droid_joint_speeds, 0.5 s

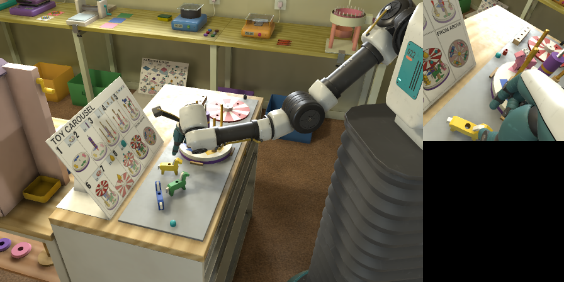R joints 41 -6 45 -45 -82 115, 612 -283 922, 30 -6 -95, -18 -98 0, 17, tips 15 24 124, 15 70 125, 7 43 74, -10 40 66, -21 39 60. Torso joints 449. Base. Camera 611 713 1652, -10 -81 -58, -99 12 0

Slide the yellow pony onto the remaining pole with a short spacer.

[0.02, 0.00, -0.11, -0.01, 0.05, 0.08, 0.82, 0.000, 0.000, 0.000, 0.000, 0.000, 0.000, 0.000, 0.000, 0.000, 0.000, 0.000, 0.000, 0.000, 0.000, 0.000, 0.000, 0.000, 0.000, 0.000]
